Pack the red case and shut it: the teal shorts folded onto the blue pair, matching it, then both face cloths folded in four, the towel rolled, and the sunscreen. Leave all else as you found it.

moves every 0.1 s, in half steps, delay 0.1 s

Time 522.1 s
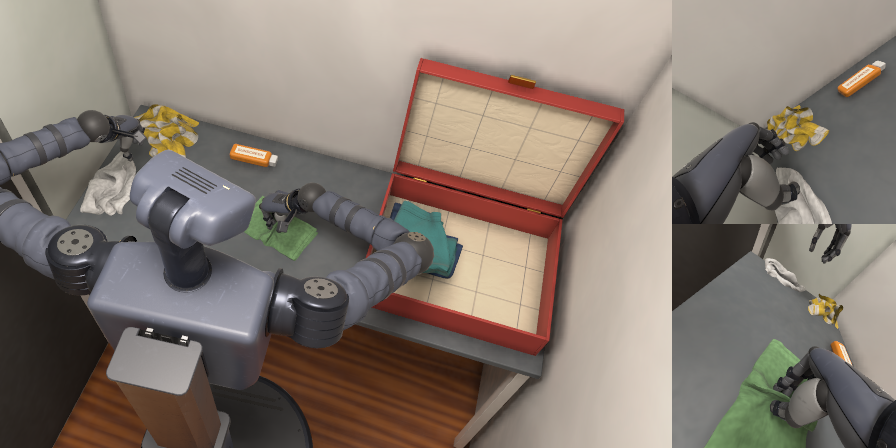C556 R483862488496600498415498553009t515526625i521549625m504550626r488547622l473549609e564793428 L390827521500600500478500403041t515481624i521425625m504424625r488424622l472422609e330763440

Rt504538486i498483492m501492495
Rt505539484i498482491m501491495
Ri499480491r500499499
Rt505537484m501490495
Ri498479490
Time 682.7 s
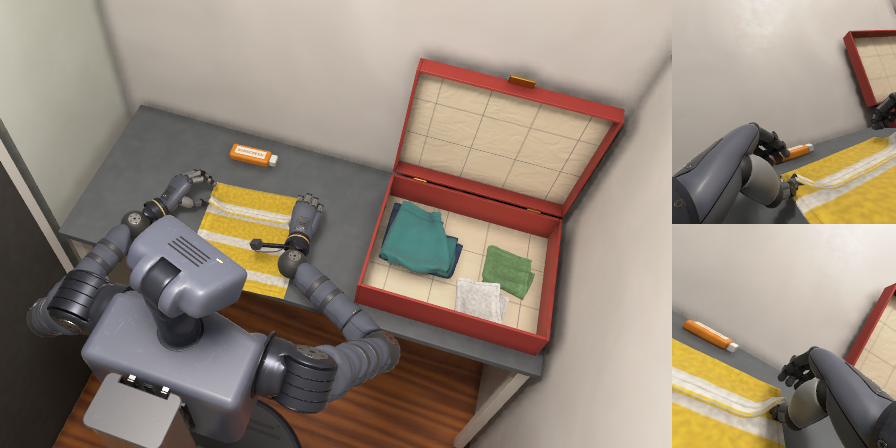C556 R502858498504573568522432570032t515524625i521570625m504570626r488571622l473572610e550838389 L437856510572557540479572434032t515476624i521430626m504430625r487430622l472428609e360848406

Rt500498500i500502500m500502500r500502500l500502500 Lt500503500i500497499m500497500r500497500l500497500e548530478
R508498494t500494500i500506500m500506500r500506500l500507500 L490500499t500506500i500494499m500494500r500494500l500493500e532520484
R518496488501500502500 L478498500i500495500r500494500e505506489
R527492482 L468494502e489496495
R532490479 L462490504501500502500e482492498
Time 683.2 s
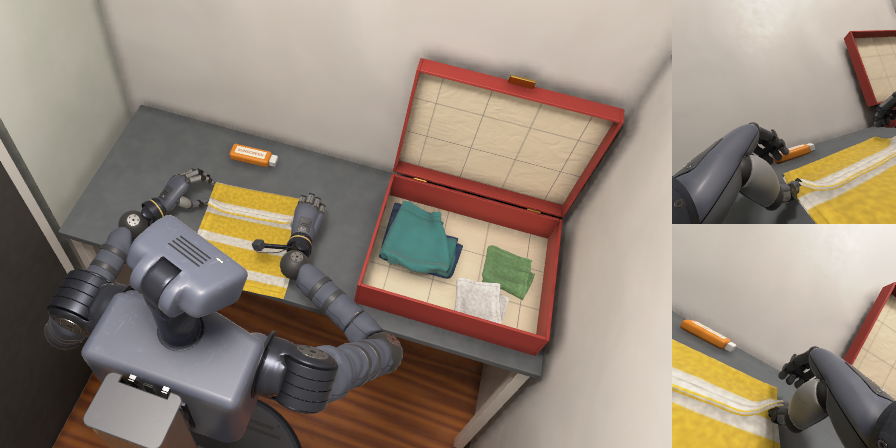C556 R505857496504572569522432570042t515519625i521575625m504576626r488576622l473579610e553837386 L434855510572557540479572434042t515482624i521424625m504424625r487424622l472422609e365852402

R528488484498500501500 L469488504496496505500e466482503
R517486493492498503500 L483484504491494508500
R510480501488498503500 L495480503491492511500e447462521
R506478506485498503500 L501478504490490514500e467474519
R506476508485498503500 L504474507486490514500e504500514
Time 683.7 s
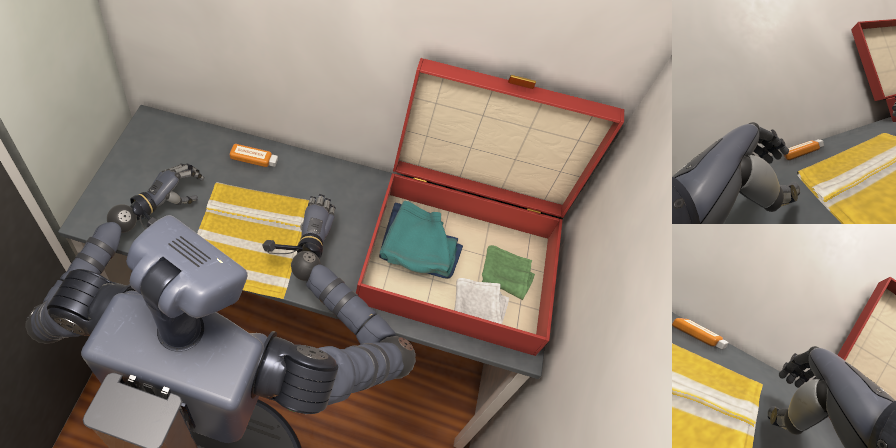C556 R510853494502577564523437574043t515518625i521576625m504576626r488577622l473579610e559832386 L429852511566564539477567429043t515482624i521424625m504424625r487423622l472421609e355845406

R506474508483498504500 L504472509484488515500e535518513
R507474510483496504500 L502474511485486517500
R506478513483496504500 L503480512485486517500
R503484512483498504500 L503486512485488517500
R499490513481498503500 L506492513485490517500
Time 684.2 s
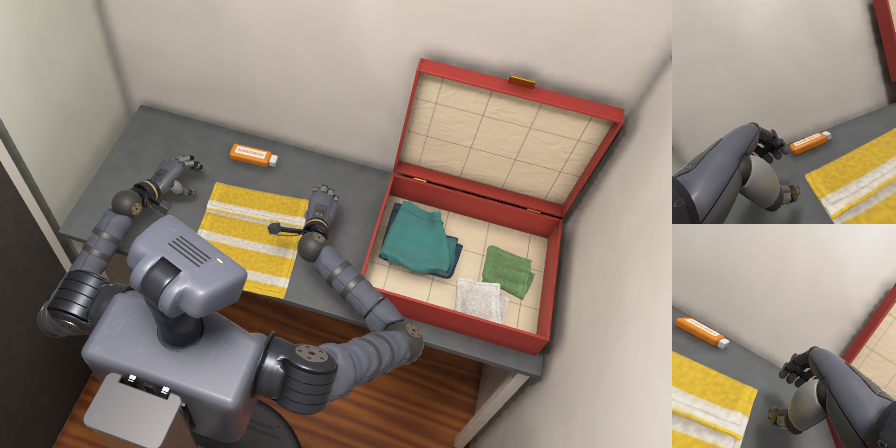C556 R511847496497586552523450584043t515518625i521576625m504576626r488577622l473579610e562824392 L429846513551579536477552418043t515482624i521424625m504424625r487423622l472421609e365849411

R495494515481498503500 L512498511482492517500
R493494519481496503500 L517498511482492517500
R490494521481498503500 L521498510482494517500
R484496523481498503500 L525498510480494518500
R479498523481498503500e480474542 L530498509480494518500
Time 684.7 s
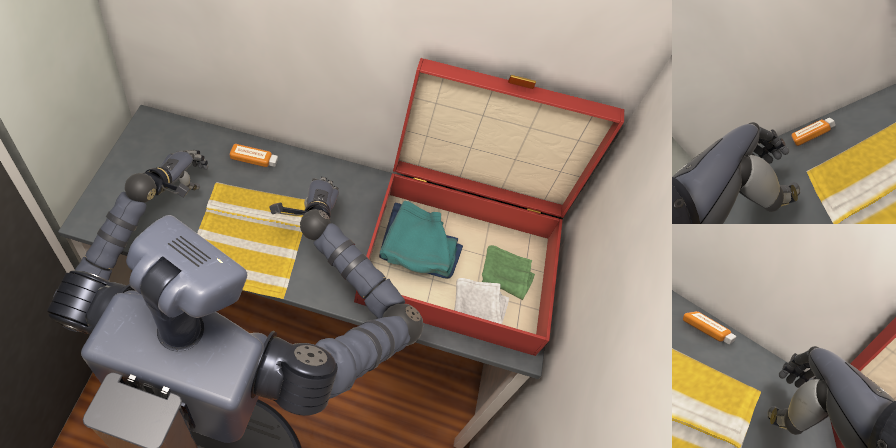C556 R509846500493593535522467592043t515518625i521576625m504576626r488577622l473579610e559818401 L433845516535590525477534409043t515482624i521424625m504424625r487423622l472421609e373847423

R475496524481498503500 L534498509482494517500
R472496526481498503500 L537498509482494517500
R468498528479498504500 L542498509482494517500
R472498526483498504500 L539498508484494515500
R478498522488498503500 L530500506488496510500
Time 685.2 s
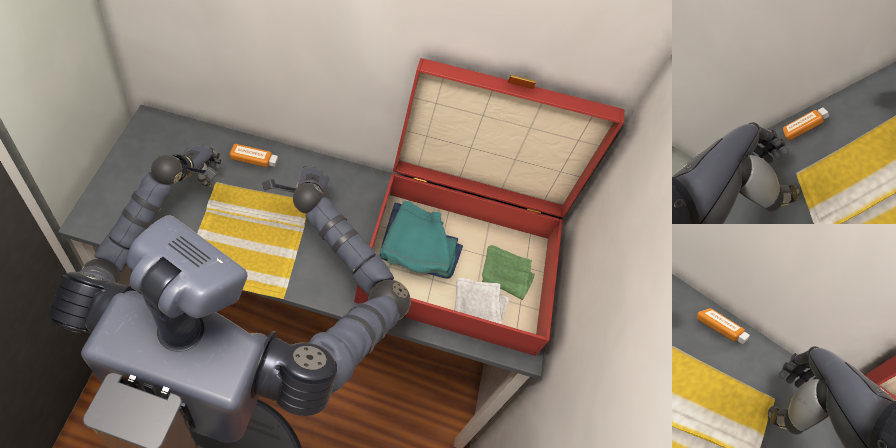C556 R502845506490598518521485597043t515518625i521576625m504576626r488577622l473579610e552813411 L441845518520597511478516404043t515482624i521424625m504424625r487423622l472421609e382843435

R486498512 L517498503494498506500
R493498504497500499500
L502500499500500500500
hold
L500500500
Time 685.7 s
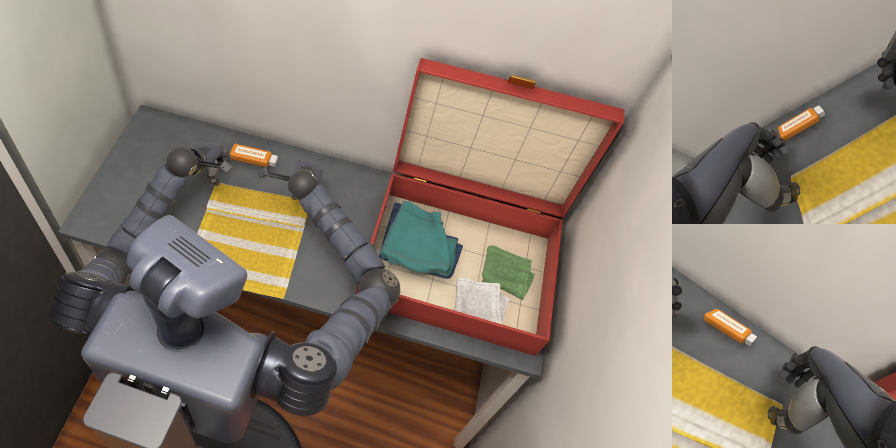C556 R499845509489599511520491597043t515518625i521576625m504576626r488577622l473579610e547811415 L445845518515599506480509402043t515482624i521424625m504424625r487423622l472421609e388841439

hold
hold
L499498498
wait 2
R501500497t500503500i500499500m500498500r500499500l500501500 L499500498t500499500i500501500r500501500l500501500
R498502489t500511500i500491500m500490500r500491500l500493500 L499502491t500490500i500509500m500509500r500509500l500509500
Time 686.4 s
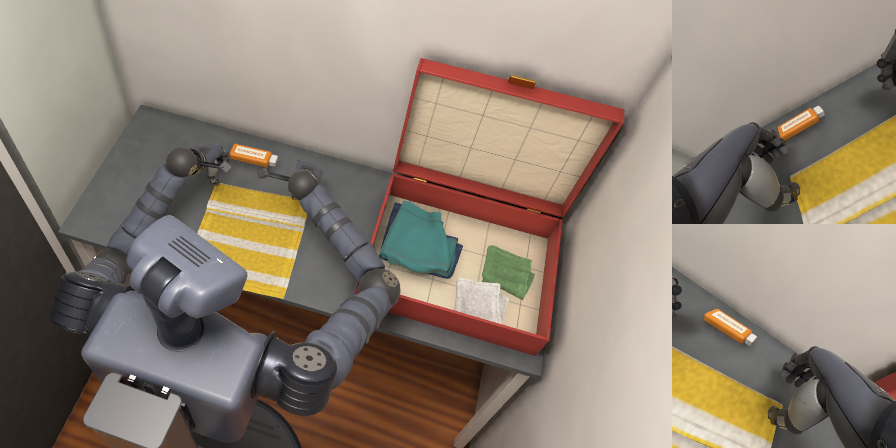C556 R499845509489599512520491597043t515518625i521576625m504576626r488577622l473579610e547811415 L445845518515599506480509402043t515482624i521424625m504424625r487423622l472421609e388841439

R495504482502500499500t500514500i500488500m500487500r500488500l500490500 L501504483501500502500t500488500i500512500m500511500r500512500l500512500
R493508471503500498500i500488500m500488500r500488500l500490499 L501510473504498502500t500489500i500512500m500511500r500512500l500512500
R493512464504500495500t501508498i500496499m500497499l500491499 L501514466505498504500t501498500i500502500m499500500r500506500l501506500
R492516462504500495500t500501500i500497500m500497500l500497500 L500516464505500504500t501488497i500507498m500503499r500504500l501504500
R491518465502500496500t500506498i500496499m500497499l500496500e513510484 L500518467504500502500t500497500i500502500m500504500
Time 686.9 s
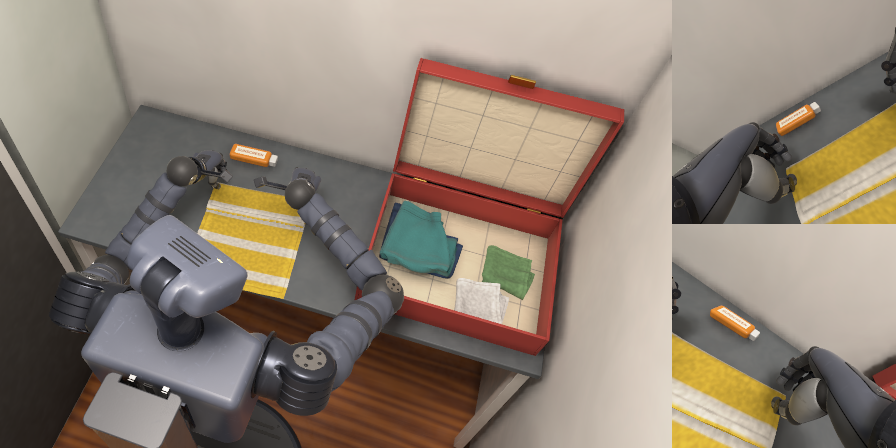C556 R497847502491599514520488597015t515533624i521563625m504563625r488563622l472566609e551815411 L445847512513599509480511403021t515471624i521436626m504434625r487437622l472435609e385845434

R489522469502500496500t501514495i500491497m500494498r500499500 L501522468504498502500m500504500l500501500
R491522472501500494500t500501500i500499500m500499500 L500524471505498504500i500499500m500499500
R492524474501498494500t500503500i500498500m500499500 L501524473505500504500t501489497i500507498m500502499
R492526477504498495500t499493503i500504502m500502501 L499524477504500502500t500500501i500501500m500502500
R493530478t500494502 L498530479504500502500t500496499i500502500m500501500
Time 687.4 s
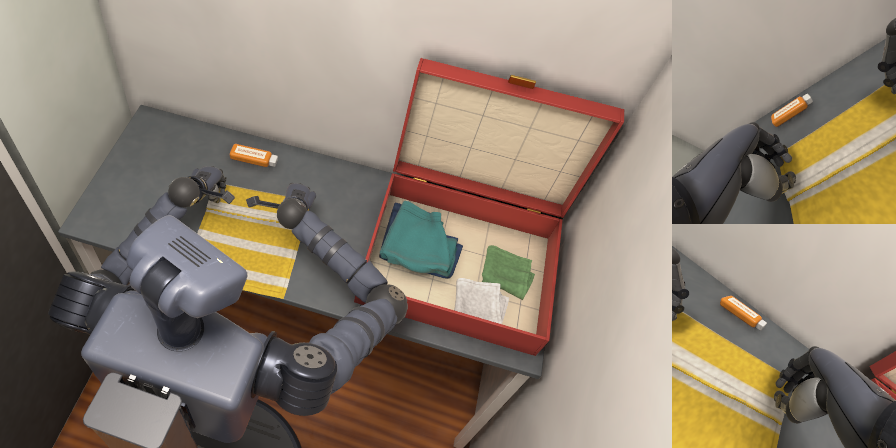C556 R495853494495599516519485597005t515539623i521558624m504559625r488562622l472564609e552819407 L445853504510599513481515403007t516462623i521442624m504438624r487438622l473436609e382849426

R493530483502502496500 L500532481t499506502i500496501m500500501
R495528489m500501500 L500528486501500502500
R497520492 L499520491501498502500t500504501
R499512496 L499512496
hold
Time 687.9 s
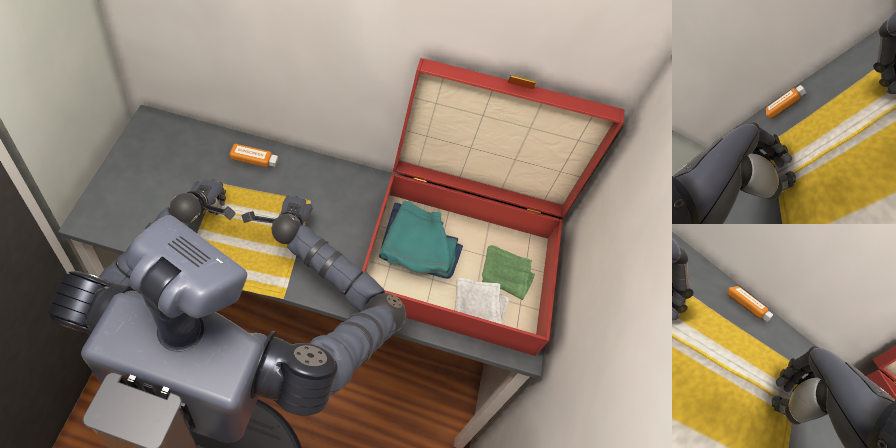C556 R494860490498598518519483597013t515533625i521561625m504561625r488562622l472564609e552822404 L444860500508598515481517403013t515467625i521439625m504438625r487438622l473436609e381851421

hold
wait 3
L503500501
hold
hold
hold
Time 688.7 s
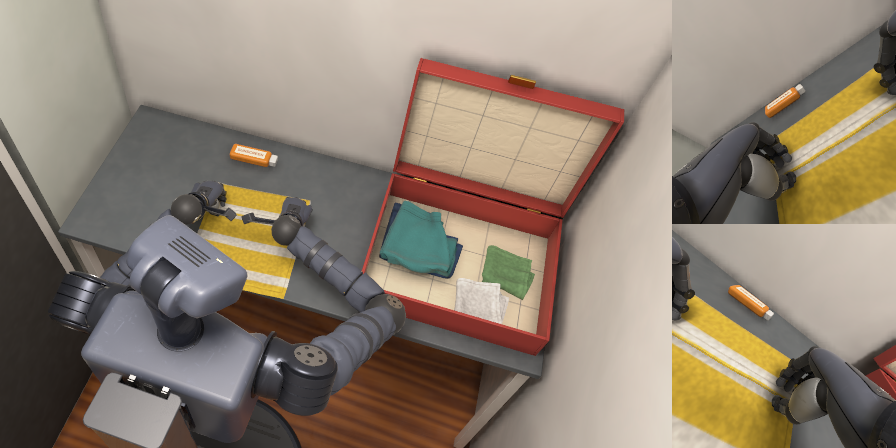C556 R494860490498598518519483597013t515533625i521561625m504561625r488562622l472564609e552822405 L445861500508598515481517403014t515467625i521439625m504439625r487438622l473436609e381851421

hold
L498502501
R500502500
L500502500
R500502500 L500502500
hold
R500502500 L500502500
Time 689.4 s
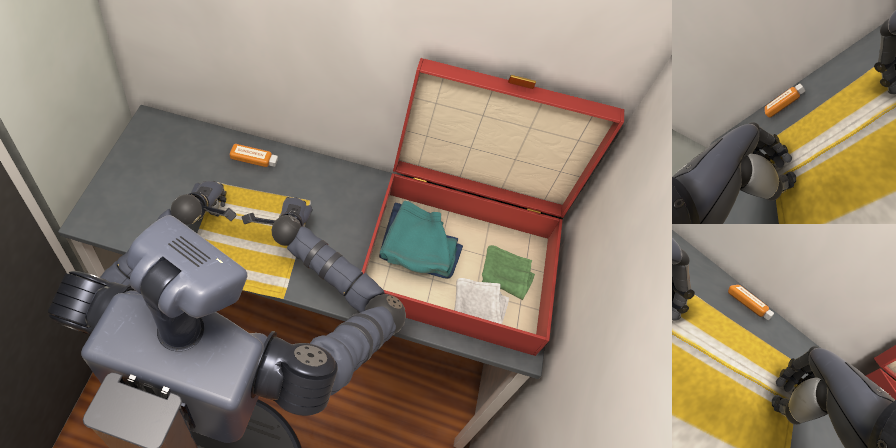C556 R494861490498598518519483597013t515533625i521561625m504561625r488562622l472564609e552822404 L445861500508598515481517403014t515467625i521439625m504439625r487438622l473436609e381851421

L500502500
L500502500
R500502500 L500502500
hold
hold
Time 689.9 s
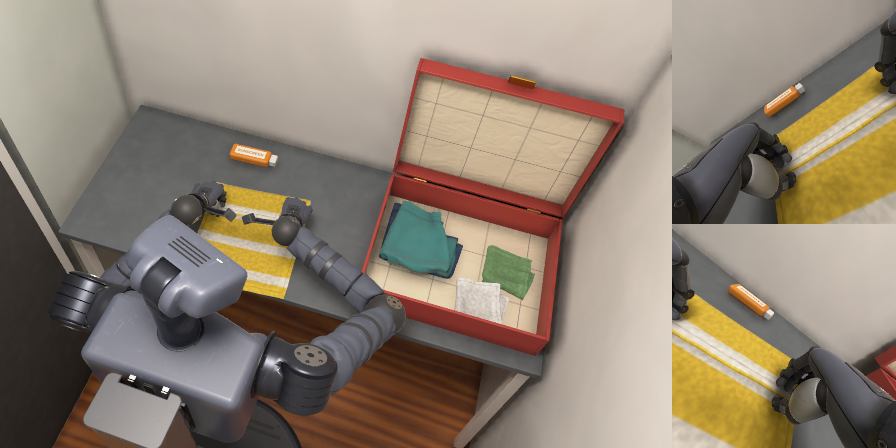C556 R494861490498598518519483597013t515533625i521561625m504561625r488562622l472564609e551823404 L445862500508598515481517403013t515467625i521439625m504439625r487438622l473436609e381851420

hold
L502502499
hold
R498502501 L500502500
hold
R500502500 L500502500
L500502500
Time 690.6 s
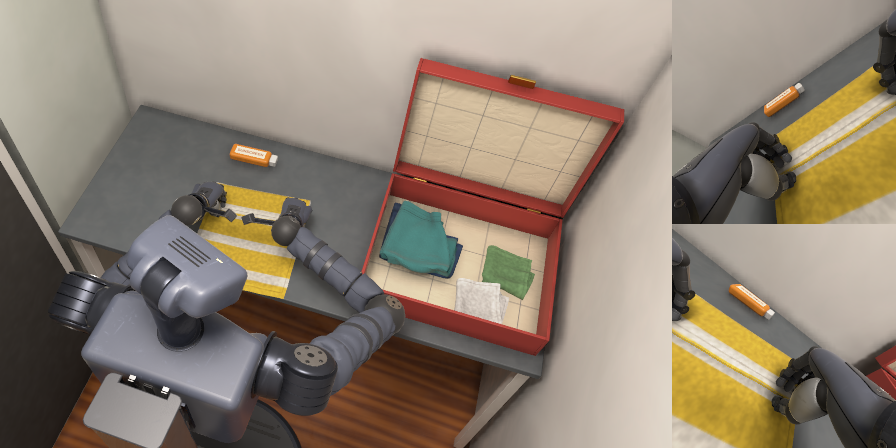C556 R494862491498598518519483597013t515533625i521561625m504561625r488562622l472564609e551823404 L445862500508598515481517403013t515467625i521439625m504439625r487438622l473436609e381852420

L500504500
R500502500
hold
Lt500501500m500501500
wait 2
R499500503t500492500i500508500m500508500r500508500l500508500 L501502502t500510500i500492500m500491500r500492500l500492500
R502502506497500499500t500483500i500516500m500516500r500516500l499515500 L502502506496500501500t500521499i500484500m500484499r500484500l500488501
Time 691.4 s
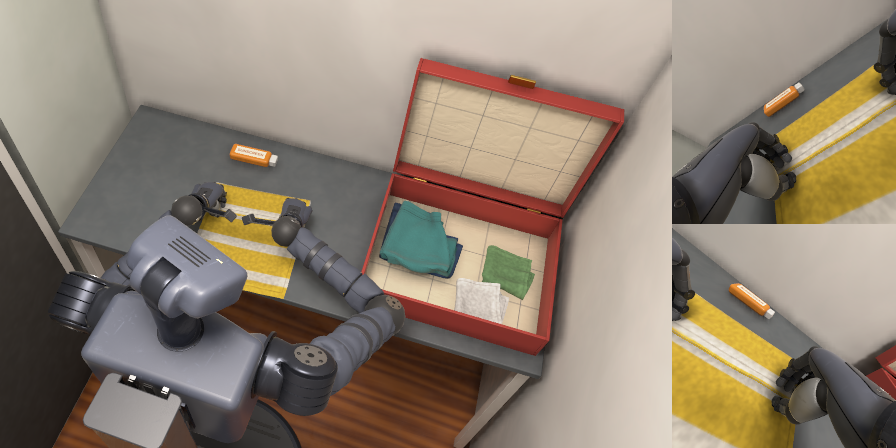C556 R494862491498598518519483597014t515533625i521561625m504561625r488562622l472564609e551823404 L445862500508598515481517403014t515468624i521438625m504439625r487438622l473436609e381852420

R503502508496500501500t500482500i500518500r500514500l500516501 L503502508t500526498i500483500m500476499l500486500
R503500508494500502500t500485500m500512500r500511500l500512500 L501504509496500501500t500524498m500479499r500489500l500488499
R502502506t499488499i500505500r500506500 L502504506494500502500t500518499i500495500m500492500r500494500
R500502507496500501500t499491499 L502504506m500503501
R501502509 L502502506498500501500t500496502i500504500m500502501r500502500l500502500
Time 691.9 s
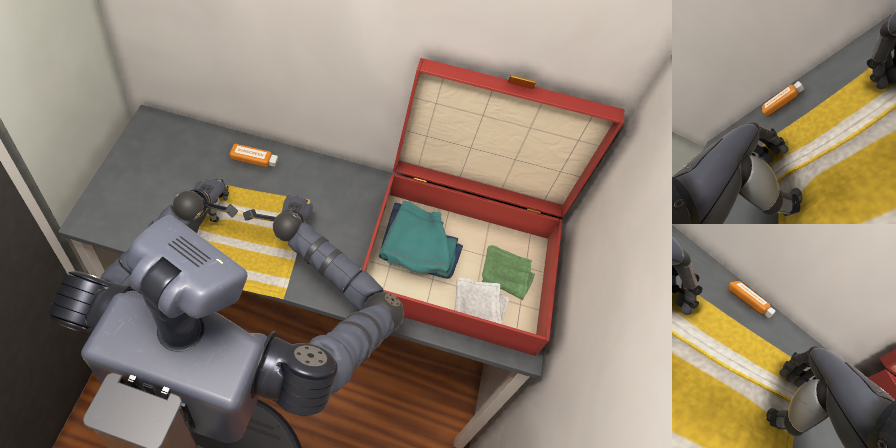C556 R494862492497599514519487597052t515513624i521580626m504580625r487580622l472583609e550822406 L445862502507599511481512403062t515494622i521420625m504414624r487420622l472418609e383850423

R503502508497500499500t500496500 L500502507498500501500t501478500i500511499m500504500
R502502506498500501500 L500504507497500499500t502464496i500516497m500506499
R503502508498500501500t500500501 L501504509497500499500t502467494i500515497m500508499r500503500l500503500
R503504508t500502501 L503500508t501482496i500511498m500509499r500508500l500508500
R501504509497500499500t500506500i500498499m500499500r500494500l501494500 L503500508498500501500t500499501i500505500m500508500r500511500l500510500
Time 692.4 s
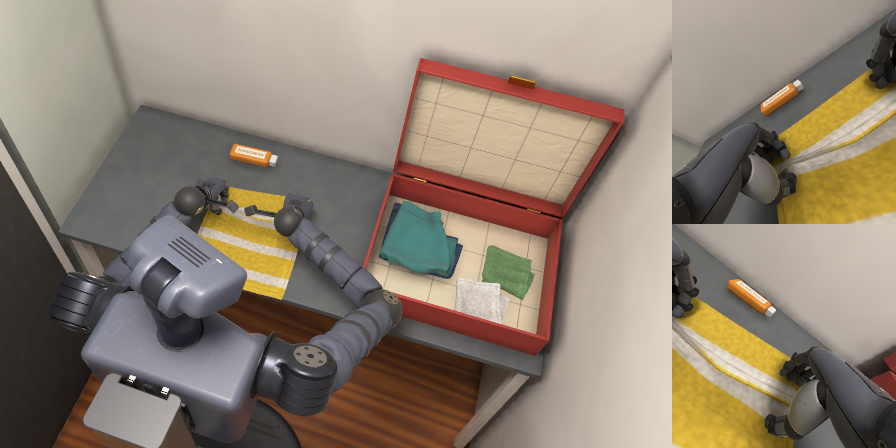C556 R495862494496599511519490598058t515508624i521580626m504580625r487581622l472583609e549821407 L446862504507599508481510402016t517462620i521437623m504423624r487424622l472422609e384850425

R501504509t500512500i500496500m500498500 L503502508t499506503i500502501r500510500l500510500
R503504508t501516499i500493500m500497500l500495500 L501504509t499507502m500504500r500508500l500508500
R502502506500500500500t501514499i500493500m500496500r500497500l500497500 Lt499506502i500500501m500502501r500506500
Rt500508499m500496500r500496500l500496500 L501504502t499506502l500504500
Ri500496500m500496500r500494500l500494500 Lt499505502i500499501
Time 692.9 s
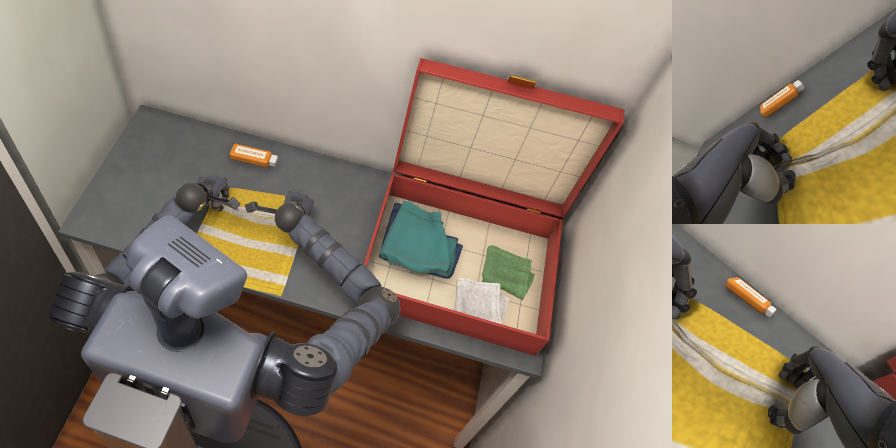C556 R495863496496599510519491598039t516522624i521574625m504577625r487575622l472577609e548821408 L446863505507599508481509402016t516467622i521440624m504431624r487436622l472435609e385849426

Rt499500500m500497500r500494500l500494500 Lm500501500r500503500l500502500
Rt500499501m500497500 L500504500l500502500
Rr500497500l500497500
Ri500499500r500498500l500498500 Lt500503501
Rm500498500r500498500l500498500
Rt500502500i500497500m500497500r500498500l500498500 Lr500501499
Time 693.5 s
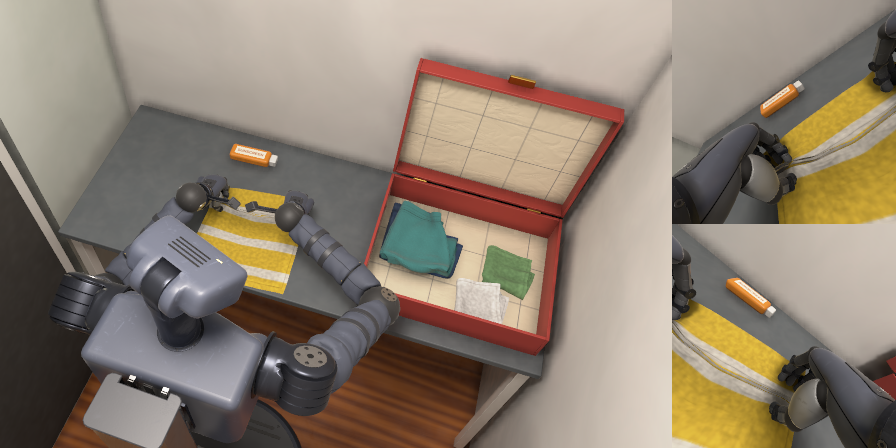C556 R495863496496599510519491598032t516524624i521570625m504572625r488566622l472568609e548821408 L446862506507599508481509402019t515470624i521440624m504432625r487440622l472438609e385849426

R501502502t501512497i500492498m500494499 Ll500501500
R501502504t502523493i499486496m500492498r500498500l500498500 Lr500501500
R502502506t502526491i499485496m500491498r500498500l500498500
R502500506t501517495i500491498r500497500l500497500
R502502506t500508498r500497500l500497500
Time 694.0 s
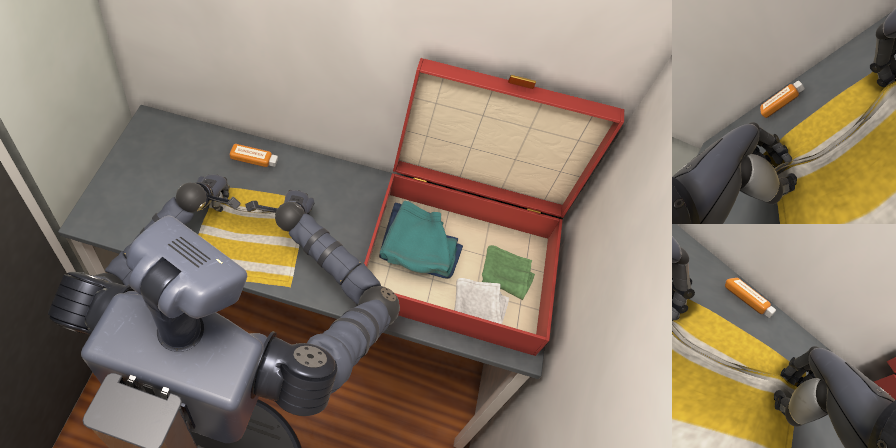C556 R495862497496599510519491598007t517540620i521560624m504563624r488563622l472565609e548820409 L446862506507599508481509402019t516470624i521440624m504432625r487440622l472439609e385849426

R502502506t500503500i500495499m500497500r500496500l500496500
Rt499499501i500496500r500496500l500496500 Li500500501m500501501
Rt499497501i500498500m500499501
Rt499497501m500499501r500497500l500498500 Lr500501500
Rt499498501i500499500l500498500 Lt500501500m500501500r500502500l500501500
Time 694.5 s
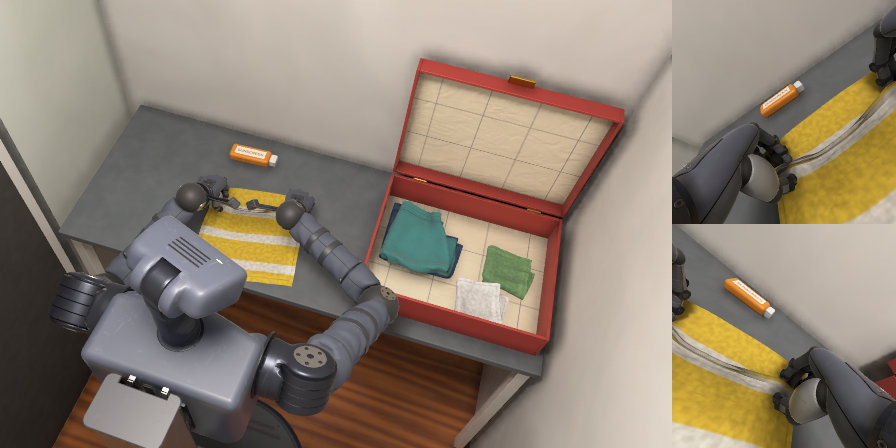C556 R495862497497599510519491598010t516536623i521559624m504561625r488558622l472560609e548820409 L446862506507599508481509402019t515470624i521441625m504433625r487441622l472439609e385849426

Rt499498501i500500501 Li500501500
Rt499498501 Lm500501500
Rr500498499l500499500
Rl500499500
Rm500499500 Lm500501500
Rm500500501 L500504500i500499500
R500496500t499498500i500503500m500503500r500504501l500504500 L499498498t500502500i500496500m500501500r500497500l500496500
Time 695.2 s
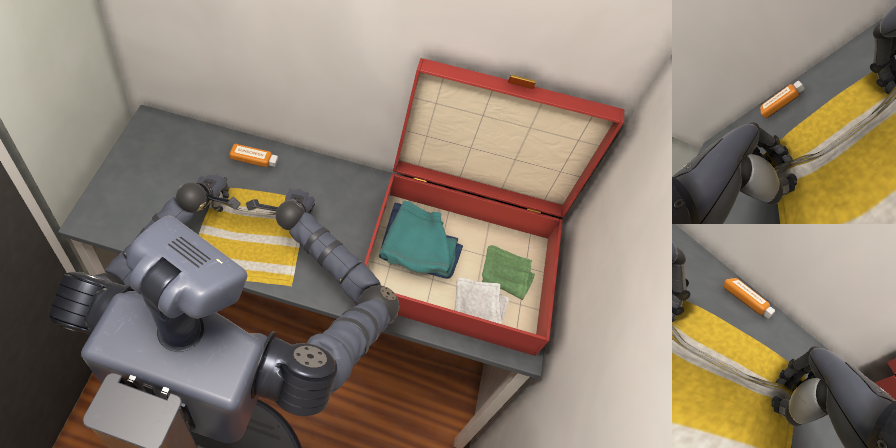C556 R495862497497599510519491598013t516532624i521559625m504560625r487556621l472558609e548820409 L446862506507599508481509402018t515471624i521441625m504434625r487442622l472440609e385849427

R500488500503500501500t499495500i500507500m500506500r500509500l499510500 L499492498500500500500t500503501i500493500m500499500r500492499l500492500
R500482500504500499500t500494500i500508500m500506500l500511500 L499484498502500499500i500492501l500491500
R499478498504500499500r500508500 L499478498504500499500i500495500r500493500
R499476498504500499500r500505500l501504500 L499476498504500499500
R500480500m500501500 L500480500503500498500
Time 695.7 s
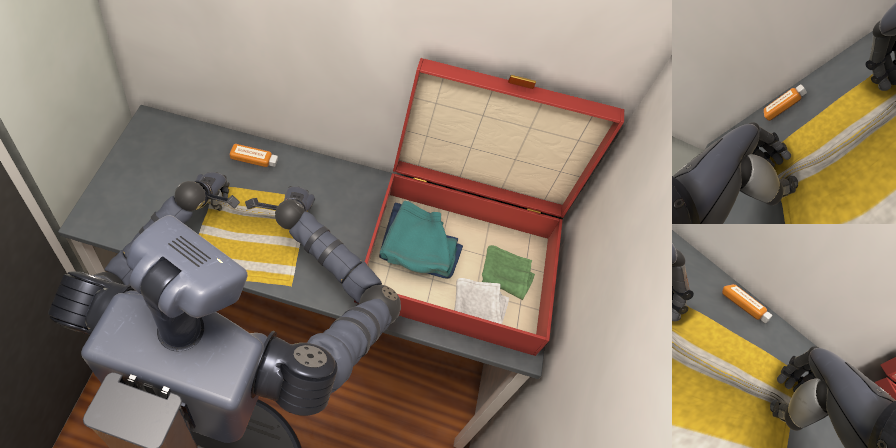C556 R495858497497599513519488597026t515526624i521567625m504567625r487567622l472569609e549819409 L446858505507599510481511403025t515474625i521433625m504433625r487433622l472431609e385849427

R502484499502500499500 L500484500
R500490500502500499500 L500490500
R500494500 L500496500501500502500
hold
hold
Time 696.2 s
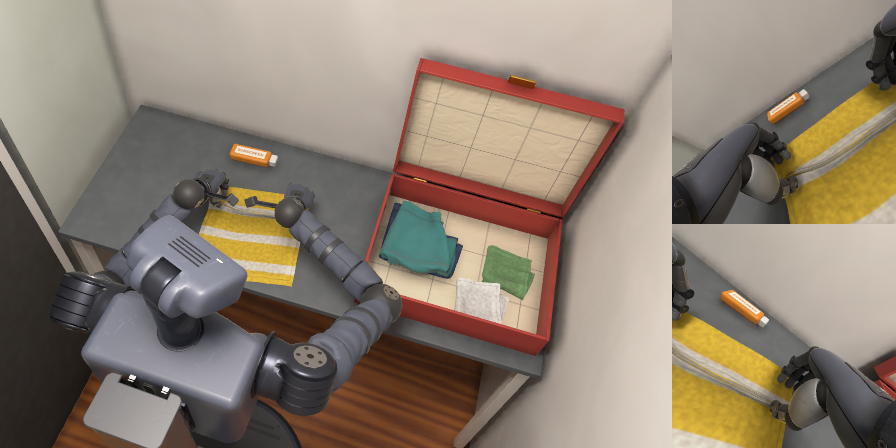C556 R495855497497599514519486597027t515526624i521568625m504567625r487568621l472570609e549819409 L446856505507599512481513403026t515474625i521433625m504433625r487432622l472431609e385848428

hold
R499490491499500503500t500496500i500504500m500505500r500505500l500505500 L496490491499502498500t500505500i500495500m500495500r500495500l500495500
R497480478499500506500 L493478478497502495500
R496476464497500507500 L489470464496502493500
R495476456497500507500e522494486 L486472457494502492500
R493484449497500507500i500501500 L485482452496502493500
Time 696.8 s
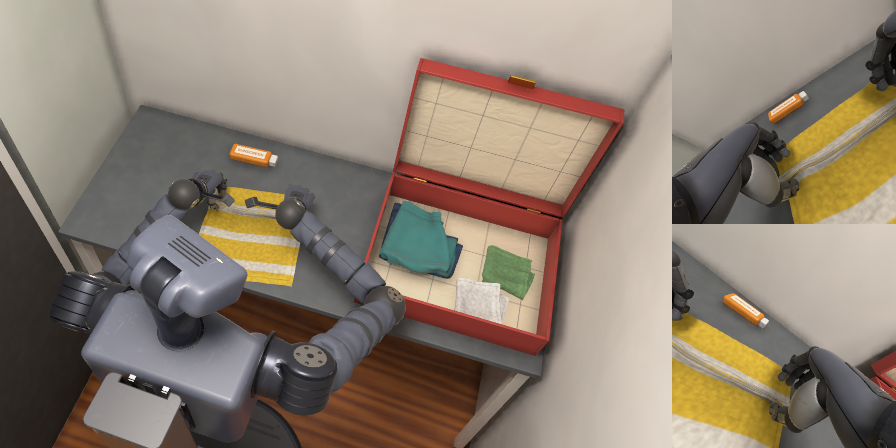C556 R494851492493599513520488597035t515523624i521571625m504572625r487573621l472575609e553818406 L444851500511599509480511403035t515478625i521428625m504428625r487427622l472426609e382849426

R491494446496500505500 L486494449495502496500
R493500445496500505500 L486500447
R493500445496500505500 L486500447496500498500
R491500443 L487500444496500498500
R491502439497500502500e518506476 L487502444494500499500
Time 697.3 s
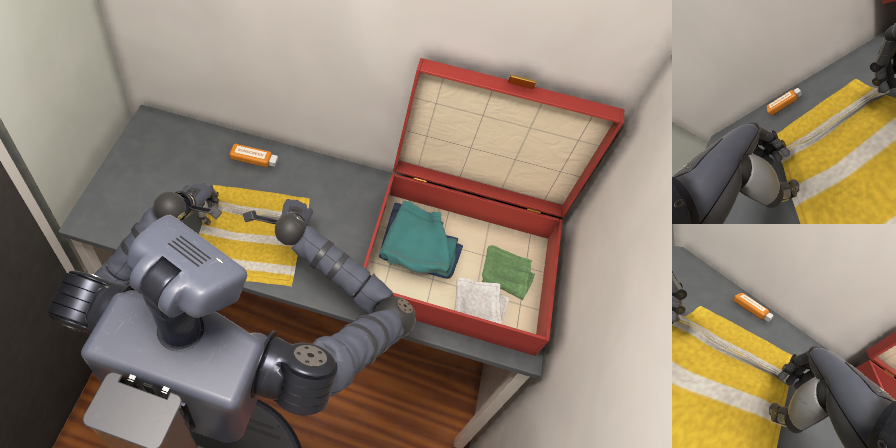C556 R492849477489599511520492598035t515522624i521572625m504572625r487573621l472575609e558821400 L441849485515599506480509403035t515478625i521428625m504428625r487427622l472426609e377852417

R490502437496500505500e518504476 L488502441494500499500
R491504436496500505500 L489502440495500496500
R490504434496498505500 L488502438
R491502436 L489502440496500498500
R492502448497500502500 L491502451496500498500
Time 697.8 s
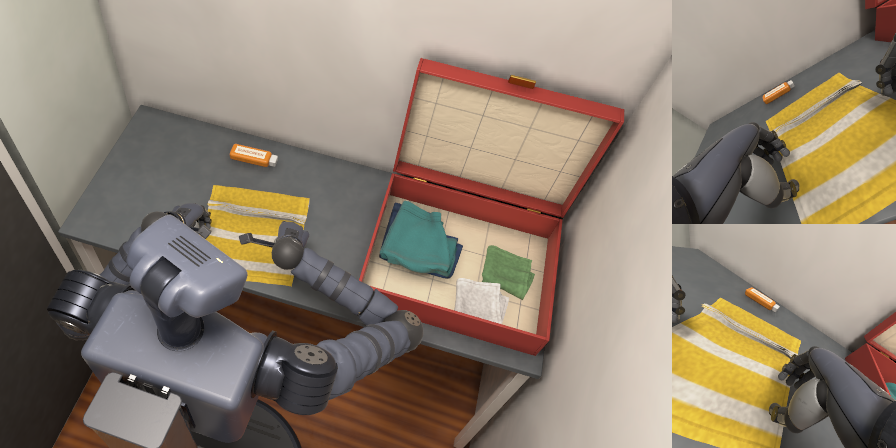C556 R489850459485598508520495598035t515522624i521572625m504572625r487573621l472575609e562823393 L437850469517598502480506402035t515478625i521428625m504428625r487427622l472426609e372854406

R494502461 L493502464
R497500481498500501500 L497502481497502499500
hold
R500502500 L501500502498500501500
hold
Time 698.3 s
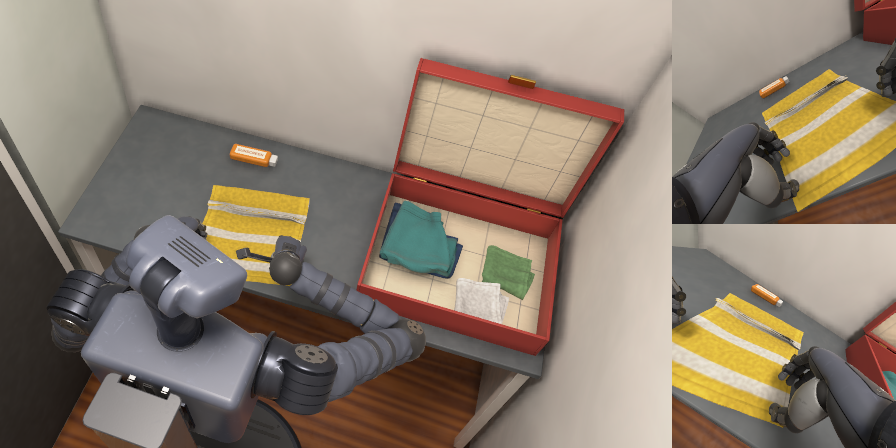C556 R488850452484598507520496598035t515522624i521572625m504572625r487573621l472575609e562824391 L436850462518598500479504402035t515478625i521428625m504428625r487427622l472426609e370854403

hold
R501506502500498500500t500498500i500501500m500501500r500501500l500501500 L502506499500498500500t500501500i500499500m500499500r500499500l501499500
R502514503499496498500 L503514498501496502500
R503522505499496496500 L505524497502496503500l500499500
R504528507499494496500 L508530497501494504500
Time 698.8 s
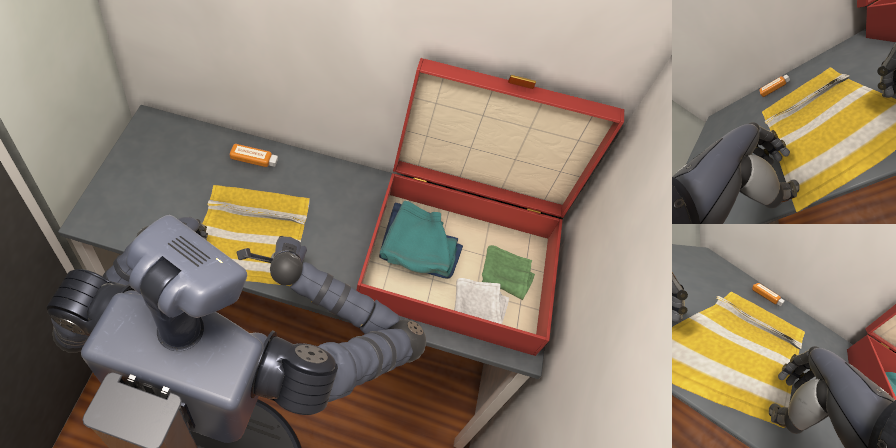C556 R489852452484599506519497598037t515521624i521573625m504573625r487573622l472575609e563825390 L437852462518598500481504402036t515479625i521428625m504427625r487426622l473425609e371854402

R504532507499494496500 L508532497501492504500
R506530508501494497500e504498495 L508530497501494504500
R504524507501494497500 L505524497501496504500
R502516503 L503518498501496504500
R501508502 L502510499
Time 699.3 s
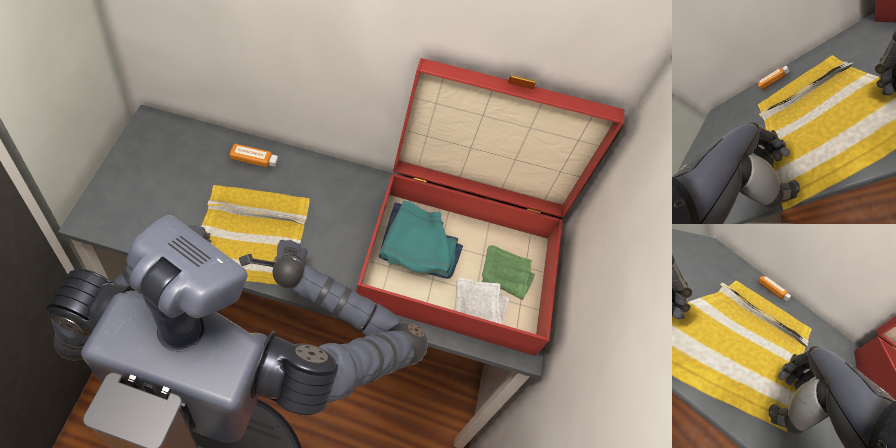C556 R490860454488599505513496599038t515520624i521573625m504573625r487574622l472576609e563825388 L438860461513599502486504401037t515479625i521427625m504427625r487426622l472425609e372856397

hold
R500500500 L500500500
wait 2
R500502500 L500502500
R500502500499500498500 L500504500
R500502500
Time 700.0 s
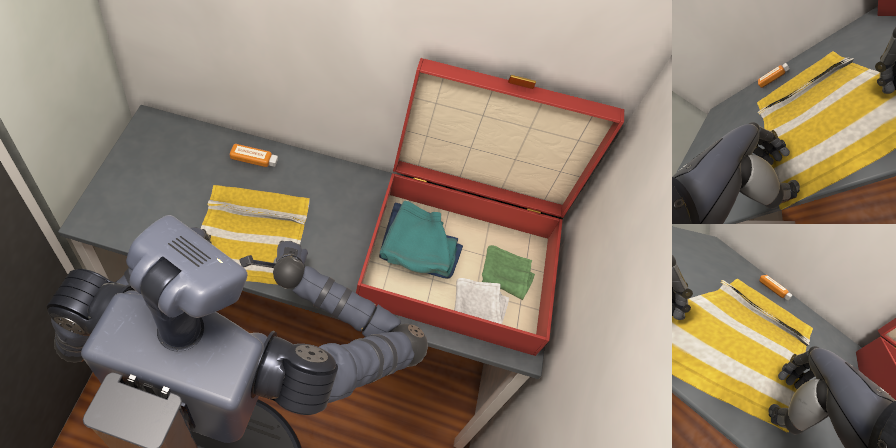C556 R490861454488599505513496599038t515520624i521573625m504573625r487574622l472576609e563825388 L439861461512599502487504401037t515479625i521427625m504427625r487426622l472425609e372856397

R498502501 L500502500
L502504499
L502504499
R500502500 L500504500
L500504500
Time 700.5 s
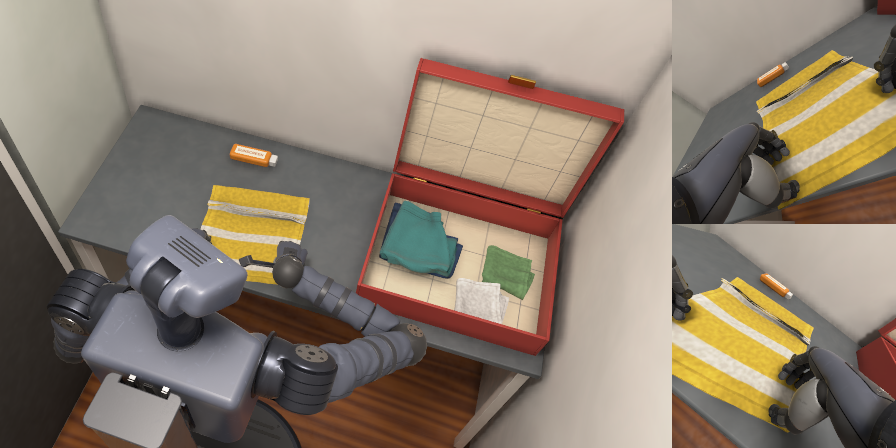C556 R490861454488599505513497599038t515520624i521573625m504573625r487574622l472576609e563826388 L439862461512599502487504401037t515479625i521427625m504427625r487426622l472425609e372856396

R499502498 L501504502
R499502498 L501504502
R500502500
hold
L500502500
Lt500500499
hold
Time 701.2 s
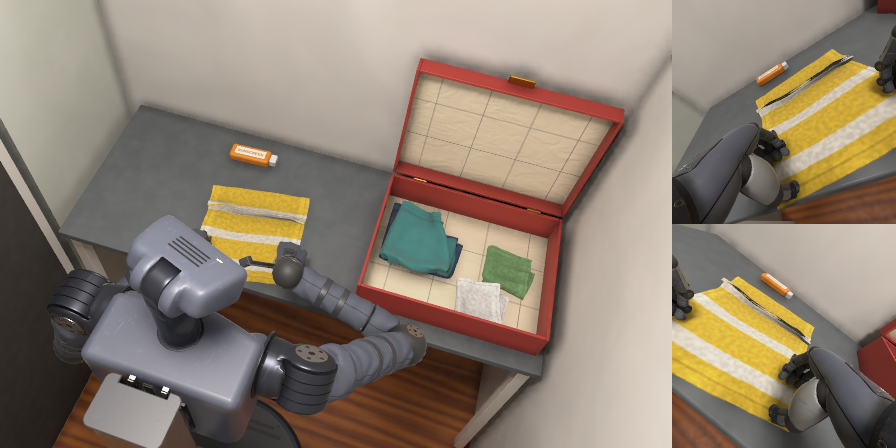C556 R490862454488599505513497599038t515520624i521573625m504573625r487574622l472576609e563826388 L439863461512599502487504401037t515480624i521427625m504427625r487426622l472425609e372856396

L500504500
R500502500
R500504500 L500504500
hold
R498502501 Lt500499501
R498502501
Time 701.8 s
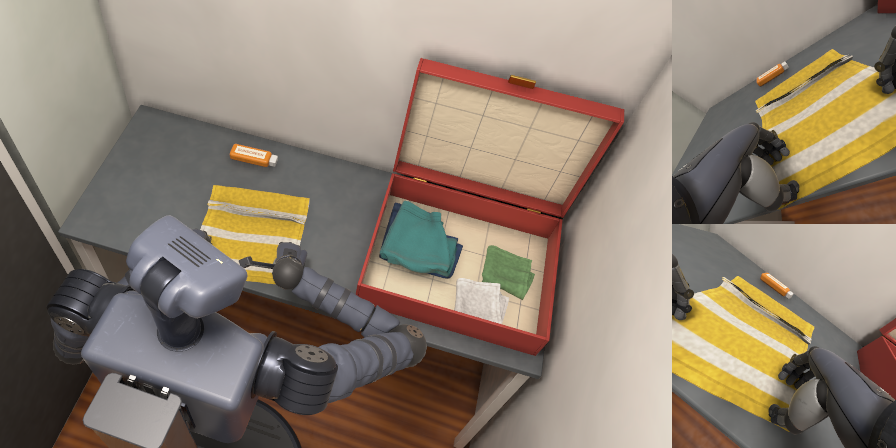C556 R490862454489599505513496599038t515520624i521573625m504573625r487574622l472576609e563826388 L439863461512599502487504401038t515480624i521427625m504427625r487426622l472425609e372856396

R500504500 L500506500t500498500i500501500m500501500r500506500l500505500
Lt500494499i500503500m500502500l500506500
Lt500495499r500506500
Lt500497500i500501500
Rt500500501 Lm500501500r500502500l500502500
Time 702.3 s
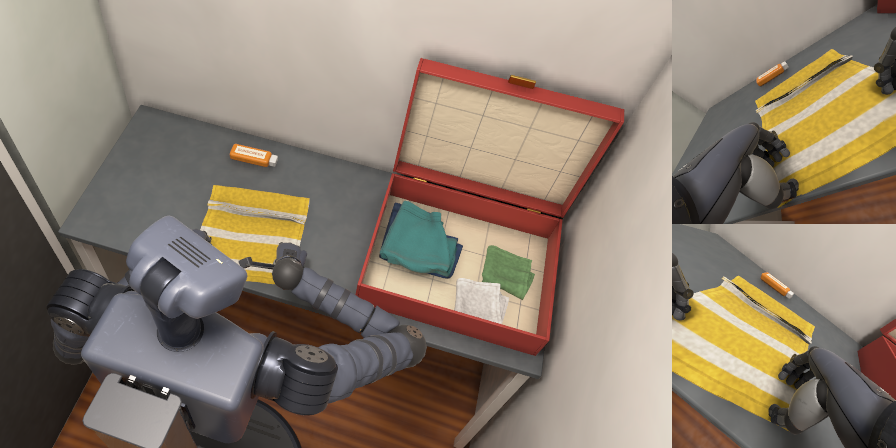C556 R490863454488599505513496599038t515521624i521573625m504573625r487574622l472576609e563826388 L439863461512599502487504401032t515476624i521430625m504429625r487432622l472431609e372856396

L500504500t500500501
Rt500503500i500496500m500496500r500496500l500496500 Lt500498500i500502500m500502500r500502500
Rt500506500m500495500r500495500 Lt501488497i500507499m500505499l500501500
R498504501i500496500m500495500r500495500l500495500 Lt502476493i500513497m500508498r500502500l500502500
Rt500505500i500496500m500495500r500495500l500495500 Lt503471489i499516495m500509497r500502499
Rt500505500i500496500m500495500r500495500l500495500 Lt502479491i499512496m500508498r500503500l500503500
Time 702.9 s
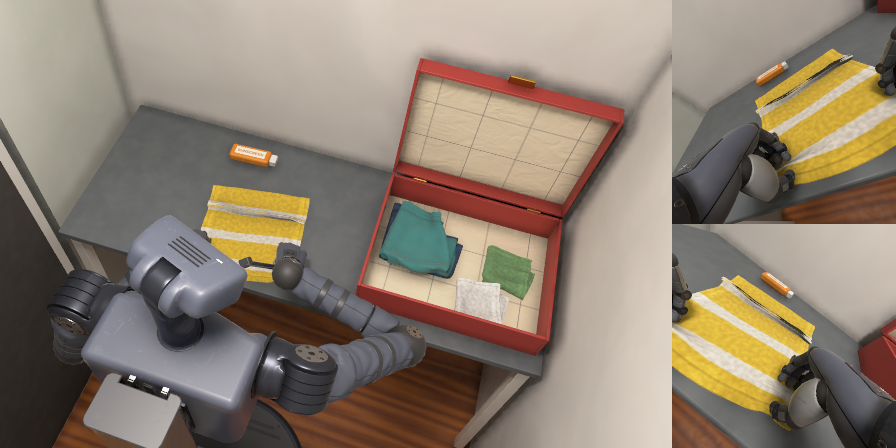C556 R490863454489599505513497599028t515526625i521568625m504568625r487568622l472570609e563826388 L439863461512599502487504401004t517457619i521440623m504436623r487435622l472433609e372856395

Rt500505500i500496500m500495500r500495500l500495500 L500504500t501486494i500510497m500506499r500504500l500504500
Rt500505500i500496500m500495500r500495500l501494500 Lt502486494m500505499r500504500
R501504502t500505500i500496500m500495500r500495500l501494500 L502504499t502485494i500512497m500505499r500504500l501503500
Rt499505500i500495500m500495500r500495500l500494500 Lt502484493i499513496m501505499r500504500l501503500
R500504500t499506500i500495500m500495500r500495500l500494500 L500506500i499514496m501505499l500503500
